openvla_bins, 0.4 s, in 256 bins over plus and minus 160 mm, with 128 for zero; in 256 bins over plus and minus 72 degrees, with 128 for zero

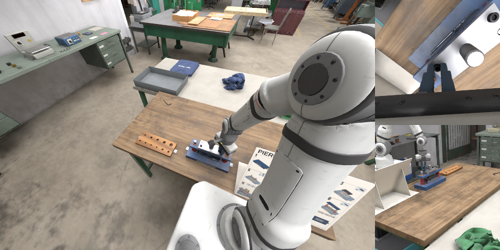R 185 146 684, 0 63 78, -46 -69 56, 10. Base. Camera 767, 0 -62 -78

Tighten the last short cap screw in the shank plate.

128 128 128 128 185 198 0 128 128 128
